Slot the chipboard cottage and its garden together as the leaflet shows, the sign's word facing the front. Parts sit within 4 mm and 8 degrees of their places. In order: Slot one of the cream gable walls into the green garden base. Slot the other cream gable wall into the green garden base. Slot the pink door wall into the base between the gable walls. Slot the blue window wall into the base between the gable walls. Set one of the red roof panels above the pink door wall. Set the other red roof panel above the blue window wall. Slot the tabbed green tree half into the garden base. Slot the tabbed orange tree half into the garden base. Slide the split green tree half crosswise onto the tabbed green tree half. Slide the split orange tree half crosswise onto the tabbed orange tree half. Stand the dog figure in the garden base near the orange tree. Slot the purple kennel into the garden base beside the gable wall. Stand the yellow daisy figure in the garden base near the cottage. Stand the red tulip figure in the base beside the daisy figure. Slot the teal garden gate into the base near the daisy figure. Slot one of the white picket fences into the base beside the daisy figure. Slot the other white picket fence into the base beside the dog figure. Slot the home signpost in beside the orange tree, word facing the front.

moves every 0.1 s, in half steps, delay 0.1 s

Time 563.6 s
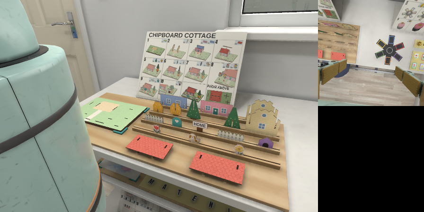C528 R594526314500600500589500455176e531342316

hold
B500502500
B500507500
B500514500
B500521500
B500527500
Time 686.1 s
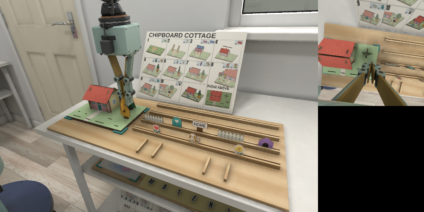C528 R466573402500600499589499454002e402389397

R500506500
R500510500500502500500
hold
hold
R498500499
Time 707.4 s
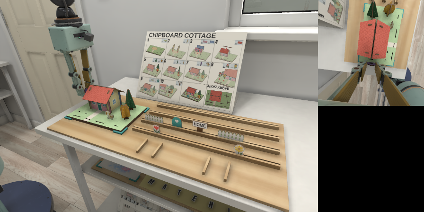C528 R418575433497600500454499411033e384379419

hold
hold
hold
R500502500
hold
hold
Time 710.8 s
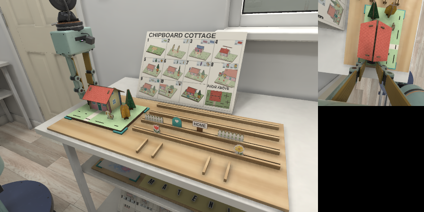C528 R419574433501600499454500411043e385380420

R497408497500492500500
R519428482499486502500
R547450466499478502500
R575478452498470504500
R588492442499464502500
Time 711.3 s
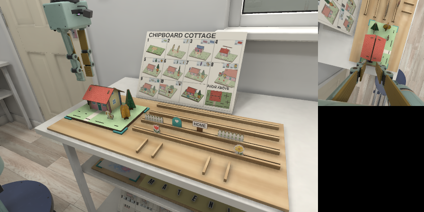C528 R425555428502600500467501406039e367368410

R596504439499462502500
R598508438498462499500
R598512438496462498500
R597512437497464497500
R597514437497464497500
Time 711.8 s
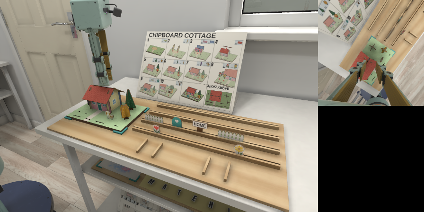C528 R450556412499600501501501400039e381374401

R597516437497462497500
R597518437497462497500
R595518436497462497500
R594518438498462495500
R596520439498464495500
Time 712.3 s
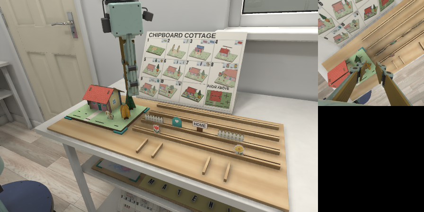C528 R475559396498600501535502407039e398384392

R595520436498464495500
R596520434497462497500
R594520434497462497500
R595520436498462495500
R593522435498464495500
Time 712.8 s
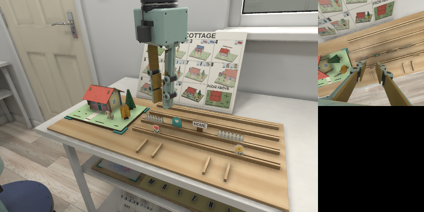C528 R497563381498600501562502422039e413398383

R594522434498464495500
R594522434498464495500
R592522433498464495500
R591522430498472495500
R591524430498482495500
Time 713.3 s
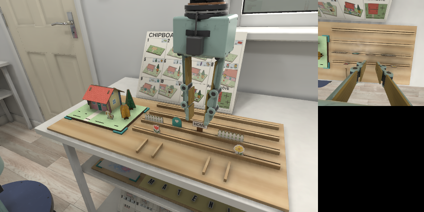C528 R521568364498600501585502447039e428415373

R585522434498492495500
R577524437
R556522450
R537516466
R518510484
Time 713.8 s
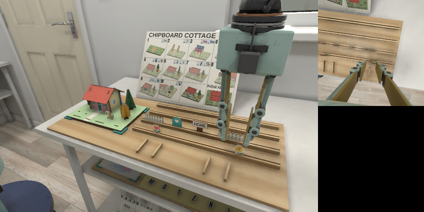C528 R542574346498600501589502455039e439435364

hold
hold
hold
hold
hold
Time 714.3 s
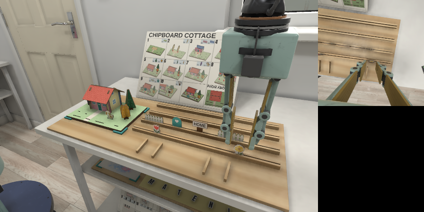C528 R544574345500600500589500454039e440436363

hold
R500510500
R500522500
R500534500
R500538500
R501532498
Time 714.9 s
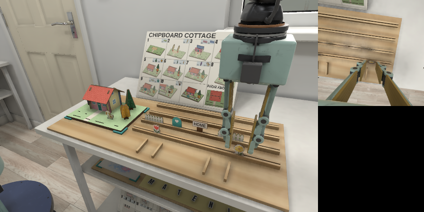C528 R544577345500600500589500454039e441438363

R501520498
R500506500
hold
hold
hold
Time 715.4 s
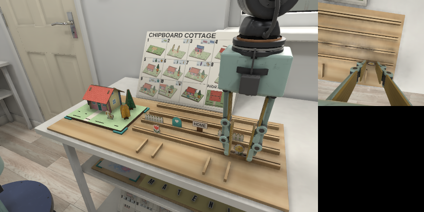C528 R544583345500600500589500454039e442441362

R500500500500500500461
hold
hold
hold
hold
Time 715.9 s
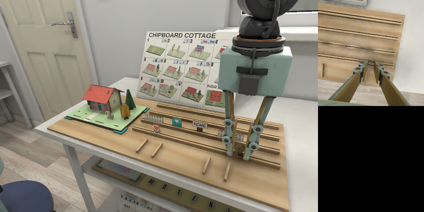C528 R544583345500600500589500454025e442441362

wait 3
R500486500
R499470502
R491448505
R479438513
R451440527
R424454539
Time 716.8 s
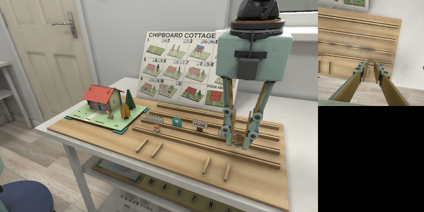C528 R542574346501600499589499454025e439433363

R407468545
R400474546
R398482545
R398486545
R396488545
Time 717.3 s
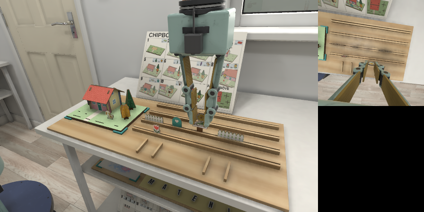C528 R521565356503600499589497454025e423409371

R397488543
R397492543
R396494545
R396496545
R396496545
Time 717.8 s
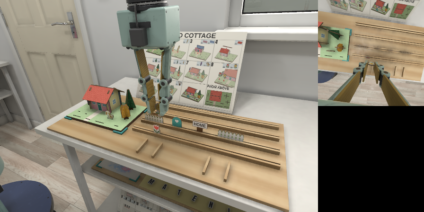C528 R491563370502600499589497454025e407393377

R398498545
R398500545
R398502545
R399504548
R398504550
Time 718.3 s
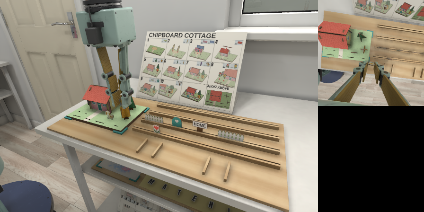C528 R463562382502600499589498454025e393381384

R398508550
R400512551
R404516552
R407522556
R412530558
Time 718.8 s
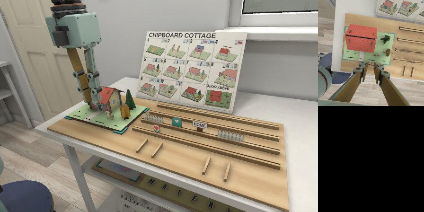C528 R439564394502600499589498454025e383374393

R433544556
R458552547
R483550530
R496538514
R503520503
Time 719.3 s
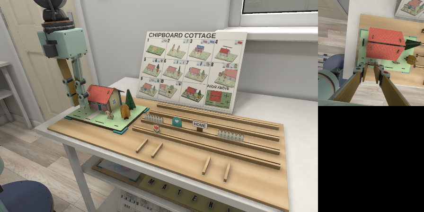C528 R421575408500600498589499455025e387378403

hold
R500500500500500500500
hold
hold
hold
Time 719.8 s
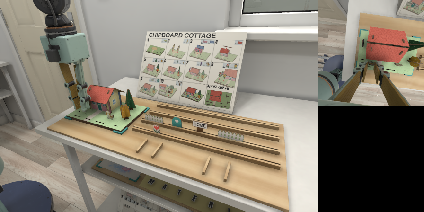C528 R421578408500600499589500454025e390380403

hold
R502508501
R502516501
R500516500
hold
R499502497
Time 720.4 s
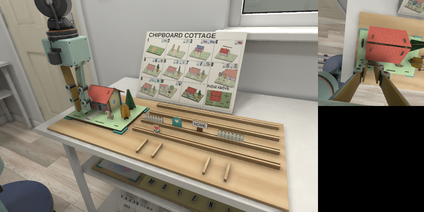C528 R421580409499600499589500454025e392382404

R499502497
R501504498
R500508500
R500510500
R500510500
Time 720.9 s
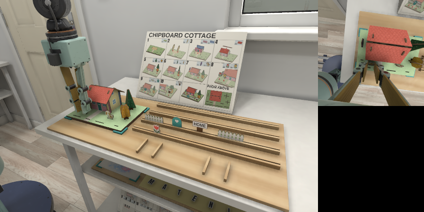C528 R421581408500600500589500454025e393382404

hold
hold
R500502500500500500510
R500502500500500500509
hold
hold
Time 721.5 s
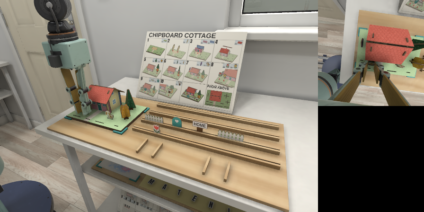C528 R421582408500600499589500454025e394383404

hold
hold
R500498500
R500486500
R500468500
R498438499
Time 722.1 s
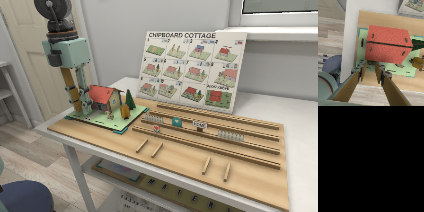C528 R421581408499600499589500454034e393382404

R500418496500496500494
R511418485500486500500
R524436473499474502500
R539464465499464502500
R548486460499462502500
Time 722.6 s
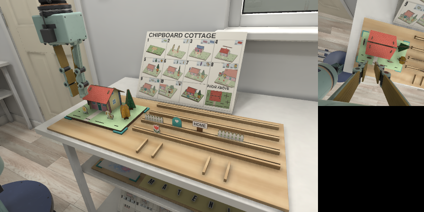C528 R425562404500600499594500467028e376371399

R556506461499462502500
R556512465499460502500
R555514467498460499500
R555516467499462497500
R557516468499462497500
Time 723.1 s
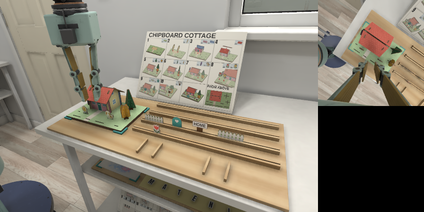C528 R439563395498600500600502503028e383375392

R558518471497462497500
R558518472497462497500
R556518472499462497500
R558516472499462497500
R559516473499462497500
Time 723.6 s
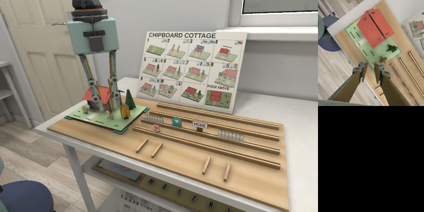C528 R454568387499600500592501538028e393381388

R559516475499462497500
R559516475499462497500
R560514476500462496500
R560512476500462496500
R562510477499462497500
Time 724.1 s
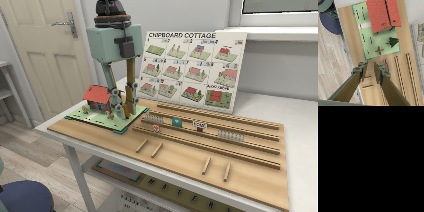C528 R470572380499600500573501568028e403389383

R561508478499462497500
R563506481499464497500
R560504482500468496500
R549506488500480496500
R534506493499492497500
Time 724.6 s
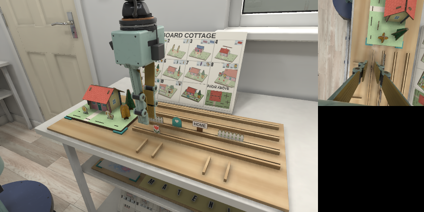C528 R486574375499600500547500588028e412397380

R518504499499498497500
R507502499
hold
hold
hold
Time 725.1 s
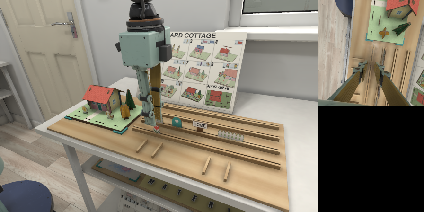C528 R489574375500600500545500589028e414399380

hold
hold
R500510500
R500522500
R500536500
R500538500
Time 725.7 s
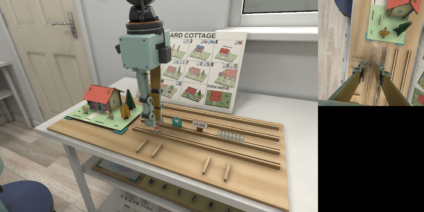C528 R489577375500600499545500589028e415400379

R500532500
R500520500
R500508500
hold
hold
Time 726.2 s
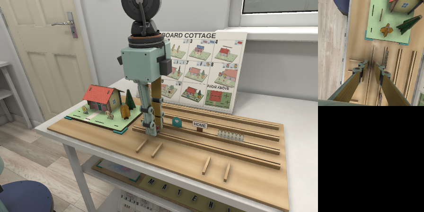C528 R489583375500600499545500589028e419404379

R500498500500500500472
hold
R502500501
hold
hold
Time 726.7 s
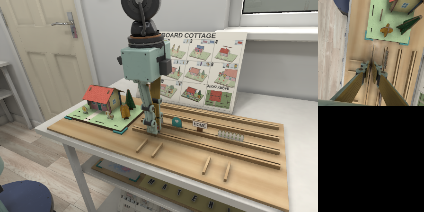C528 R489583375500600499545500589005e419404379

hold
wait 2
R500488500
R497470501
R483446508
R465434515
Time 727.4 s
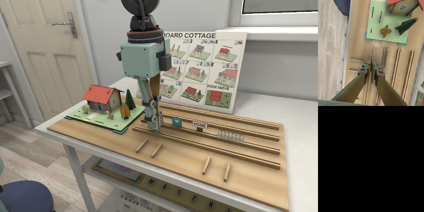C528 R489579375501600499545500589002e417402379

R438438528
R416454538
R404468546
R403478550
R400486551
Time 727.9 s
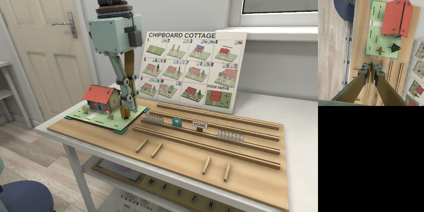C528 R472567383503600499545500589002e401387385

R400492551
R400496551
R404500552
R401504553
R401506553
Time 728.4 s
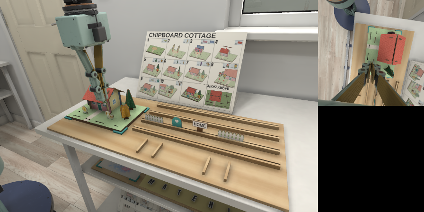C528 R443564398502600499546500589002e387377393

R400508555
R402510556
R405514555
R410520553503500503500
R424526546
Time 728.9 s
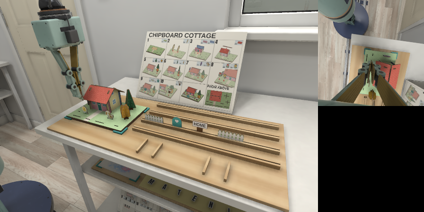C528 R418567412502600498545501589002e377372403

R444530535
R479534513
R511536496
R520536489
R514528493
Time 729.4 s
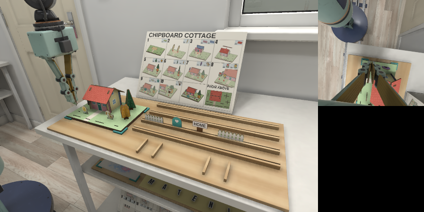C528 R410574417501600499545500589002e381375410

R506514496
R503504499
hold
hold
hold
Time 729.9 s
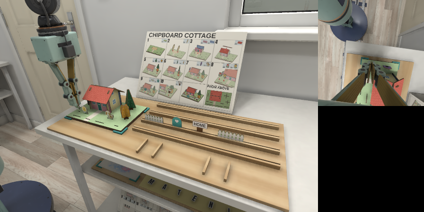C528 R411578416501600500546500589002e386378410

hold
hold
R500510500
R499518502
R502516501
R500506500
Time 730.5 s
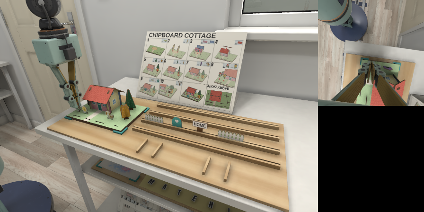C528 R411581417500600499545500589002e388380411

R499502497
hold
R500504500
R500506500
R502508501
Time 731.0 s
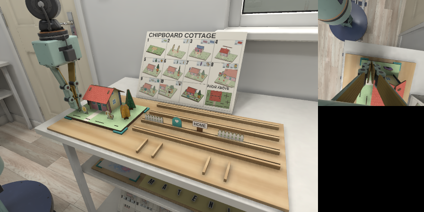C528 R411581416501600500546500589002e389381411

R500508500
hold
R500502500
hold
hold
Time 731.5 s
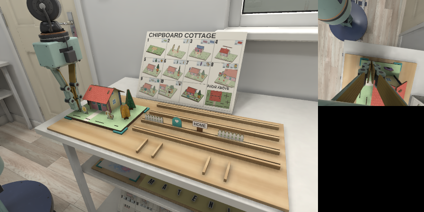C528 R411583416501600500546500589002e391382411

R500502500500500500510
R500502500500500500503
R500494500
R500480500
R500454500
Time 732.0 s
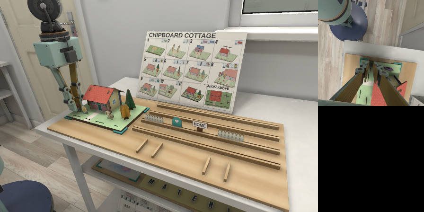C528 R412582416500600499546500589016e390382411

R500428500
R506412492500500500520
R520414483
R548434470
R576460461
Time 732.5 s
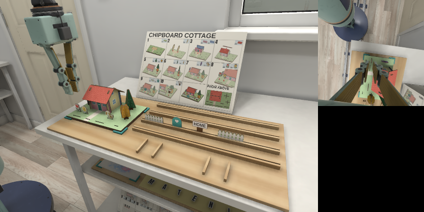C528 R414562414501600500546500589023e371369405

R596486454
R605502454
R606510456
R606518456
R605522458
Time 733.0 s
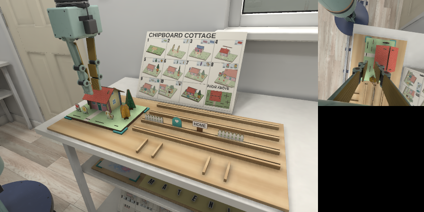C528 R440560403499600501546500589028e379373396

R606524461
R608524461
R606524461
R607524463
R608524466
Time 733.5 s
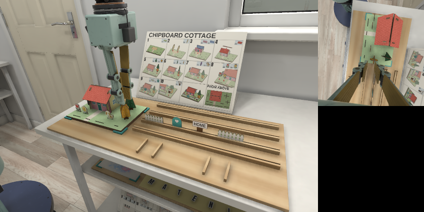C528 R468565392498600500546501589028e397384390

R609524468
R607524468
R605522469
R601520473
R584516482
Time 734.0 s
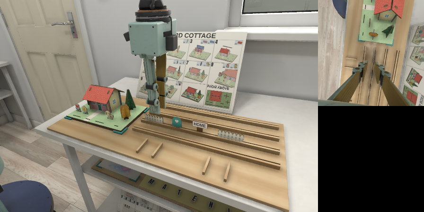C528 R496571384498600500545501589028e414399385

R558514488
R532510492
R512506497
hold
hold
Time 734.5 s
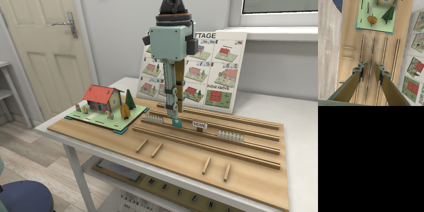C528 R506573381499600500546501589028e422407384

hold
hold
hold
hold
R502512501
R500524500
